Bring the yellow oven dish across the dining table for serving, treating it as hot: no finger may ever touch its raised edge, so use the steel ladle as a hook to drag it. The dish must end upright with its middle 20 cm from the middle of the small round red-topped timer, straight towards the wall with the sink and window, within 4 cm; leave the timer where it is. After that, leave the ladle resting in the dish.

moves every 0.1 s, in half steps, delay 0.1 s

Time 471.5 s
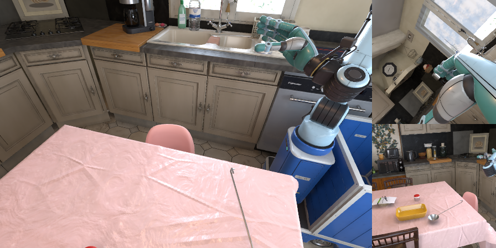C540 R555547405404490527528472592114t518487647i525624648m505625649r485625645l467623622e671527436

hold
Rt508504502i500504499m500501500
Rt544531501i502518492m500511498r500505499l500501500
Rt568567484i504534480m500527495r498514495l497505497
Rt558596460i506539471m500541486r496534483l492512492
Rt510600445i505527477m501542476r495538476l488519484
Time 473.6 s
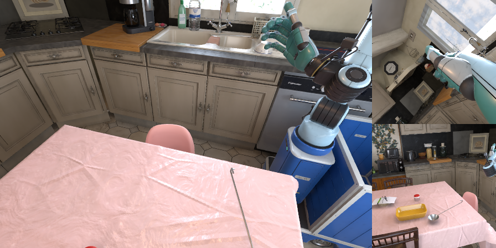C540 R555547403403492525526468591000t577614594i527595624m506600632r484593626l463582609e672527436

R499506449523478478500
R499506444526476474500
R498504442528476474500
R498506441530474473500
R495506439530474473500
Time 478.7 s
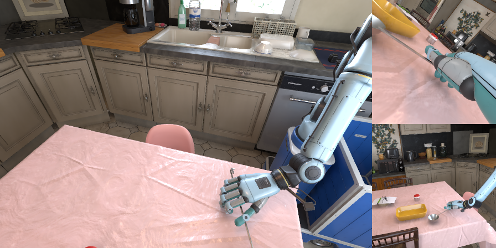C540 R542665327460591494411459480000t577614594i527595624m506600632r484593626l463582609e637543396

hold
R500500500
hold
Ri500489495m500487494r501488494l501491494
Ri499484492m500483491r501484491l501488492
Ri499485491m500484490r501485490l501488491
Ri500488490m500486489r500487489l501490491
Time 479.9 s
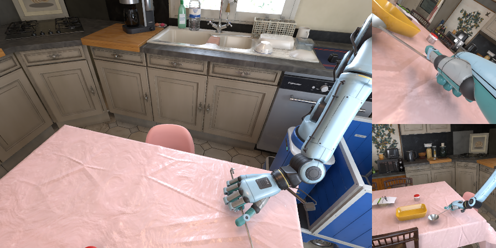C540 R542666327460591494411459480000t577614594i526567599m506567604r486563598l465559585e637543395

Ri500493487m500492486r500493486l500495489
Ri500495489m500494488r500495489l500497491
Rt499500500i500500501m500501500r500500501l500500501
Rt497501500i500501500m500501500r500501500l500500501
Rt495502500i500500499m500500499r500500499
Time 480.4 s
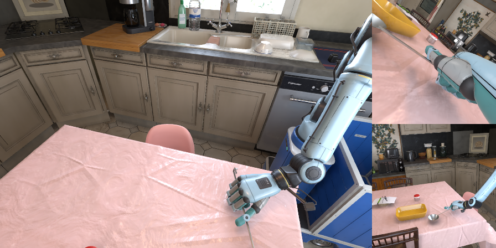C540 R542666327460591494411459480000t576614594i527559586m506560589r486556584l465554574e637543395

Rt494503499i500500499m500500499r500500499l500500499
Rt494503499i500500499m500500498r500500499
Rt494503499i500500499r500500499
Ri500499497m500499497r500500498l500500499
Rt497501499i500500498m500500497r500500498
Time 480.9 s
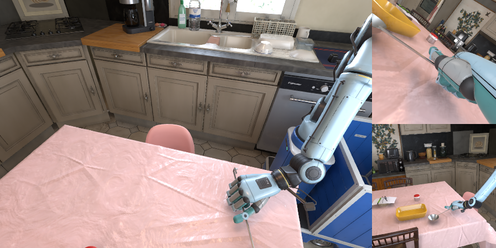C540 R542666327460591494411459480000t568618593i527560584m506560587r486556582l465554574e637543395

Ri500500498m500500497r500500498
Rt499500500i500500498m500500497r500500498l500500499
Rt499500500i500500498r500500498
Ri500500498m500500497r500500498l500500499
Ri500500498r500500498l500500499
Ri500500498m500500498r500500498
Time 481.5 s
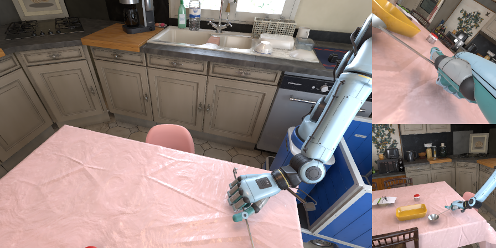C540 R542666327460591494411459480000t565619593i527559579m506560581r486556578l466554572e637543395

Ri500500498m500500498r500500498l500500499
R500496500i500500498m500500498r500500498
R496476495i500500498m500500498l500500499
R492452490500498500500i500500498m500500498r500500498
R488426486i501500498m500500498l500500499
R483408485m500500498r500500498
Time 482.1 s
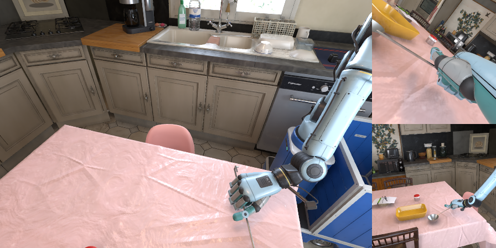C540 R541661326460591493411459480000t564619593i527559575m506560577r486556574l466554570e638542396

R480396487500498500500i500500498m500500498
R476388488m500500498r500500498l500500499
R470386490i500500498m500500498
R461386490i500500498m500500498r499500498
R445404487499502503500m500500498l500500499
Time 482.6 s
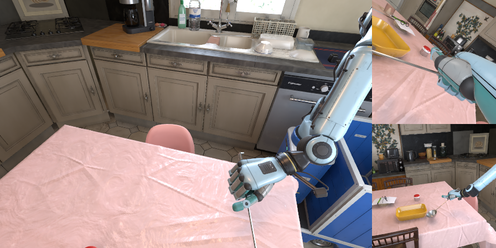C540 R536639324460591493411459479000t564619593i527559574m506558575r486556572l466554569e643535403

R427428484499504503500i500500498m500500498r500500498
R405460478498508505500m500501498
R392484472498510505500i500500498m500501498r500500498l500500499
R387500470497512508500m500501498
R389506469497512508500i500500498m500501497r500500498
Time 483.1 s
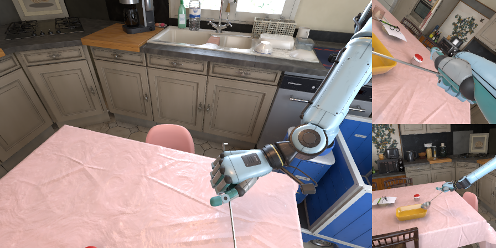C540 R519628320458590495411458482000t564619593i527558572m506557573r485555570l466554568e637535401

R396506473497512508500l500500499
R406506475497510508500i500501498m500501497
R418504479497508508500i500501498m500501497r500500498
R432504480499506507500
R454500486498504505500m500501497l500500499
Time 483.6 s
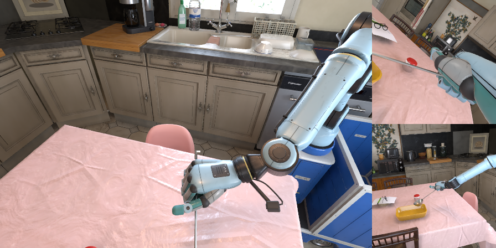C540 R498630314454589498412454489000t564619593i527557571m506556571r485554568l466554567e623544391

Ri501501498r500501498
Rm500501497
hold
R500500500i500501498m500501497r500501498l500500499
hold
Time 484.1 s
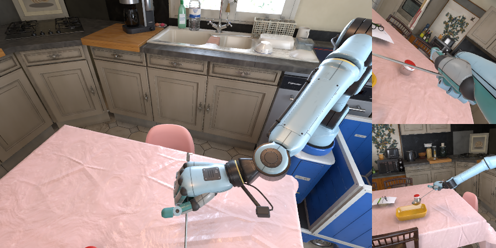C540 R494630313452588498413452491000t564619593i528556570m506555568r486554567l465554566e620547388

R500514500i500501498
R498538501500500500500i500501498m500501497r500501498
R496564501502500499500l500500499
R496584500503500501500i500501498
R496586501507500501500i500501498m500501497r499501498
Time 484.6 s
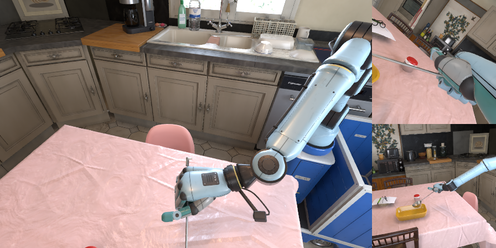C540 R494636313452588499413452490000t564619593i527556568m506554566r486553566l465554564e618549387

R497576503512500502500
R497556508519500503500i500501498
R498544512525500503500m500501498r500501498
R500534515529500503500l499500499
R500530517531500503500
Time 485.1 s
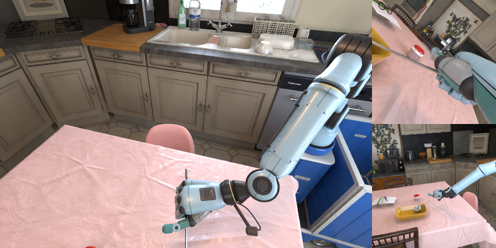C540 R493650315451586510413452484000t564619593i527555567m506553564r485552564l465554564e614555382

R499526530529502501500t499501500i500501499r500501498
R499518552522502500500m500501499r500500499
R498510576
R498506596t503498501i500500501m500500502r500500501l501500501
R496506607506500498500t507496502
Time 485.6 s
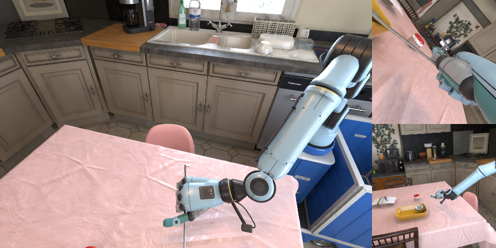C540 R493654325450584522414454478000t563621591i527555567m506553563r485552563l465554564e613556382

R496506614t510495503r500500501
R495506616t512494504m500501501r500500501l500500501
R497506616506502498500i500501501m500501501
R497506616507502495500
R497506616i500501498m500501497r500501497l499501496
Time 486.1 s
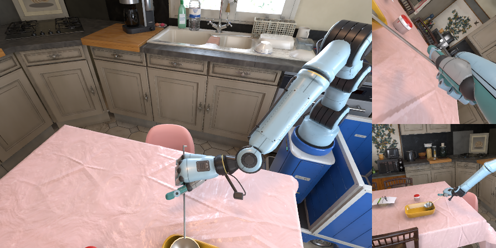C540 R492654347451585522413455479000t574617593i527555568m506553566r485552565l466553566e614550394

R497504616m500501496
R497506616507500497500
R497506616r500501498
R497506616507502497500
R498506613r500501498
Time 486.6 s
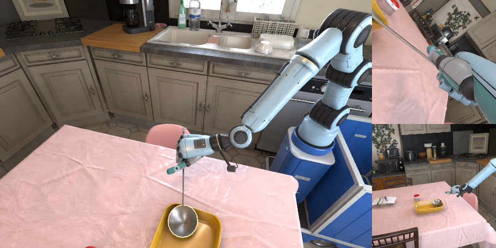C540 R491654370453586522412457479000t574617593i527555567m506553563r485551562l466553563e616545406

R498506607507502497500
R498506596r500501498
R497506583
R496506566r500501498
R498506548
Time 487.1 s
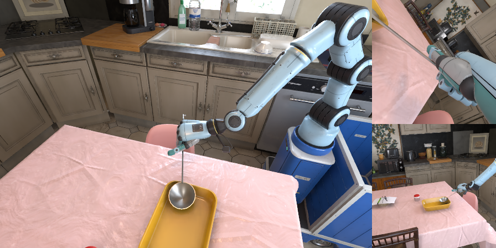C540 R491654390455586522411459480000t574617593i527555567m506553563r486551561l466553563e618542416

R497508529r500501498
R496506512
R493506492506500500500
R487506467r500501498
R482506438
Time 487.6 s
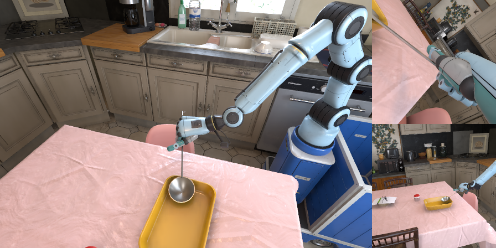C540 R490654393455586522411459480000t574617593i527555567m506553563r486551559l466553563e618542418

R476508415505500502500
R469506411506498504500r499501498
R454506424506498504500
R436504448507498506500
R419504474r500501498
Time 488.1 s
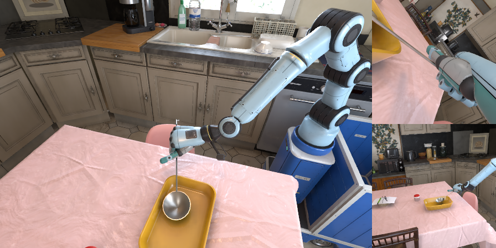C540 R483654378454586521412458479000t575616594i527555567m506553563r485550557l465553563e613546411

R412506496507500506500
R412504512507500506500
R420504521507500506500r500501498
R431504526507500506500
R446506522507502506500
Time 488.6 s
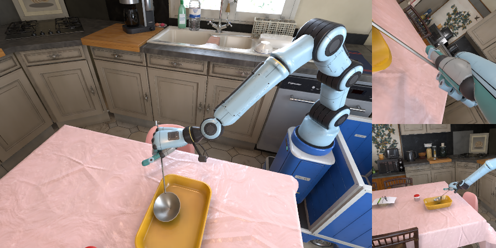C540 R467653377451585520413456477000t576615594i527554566m506553563r485550556l465554563e603552409

R467506515
hold
hold
hold
hold
R475506512
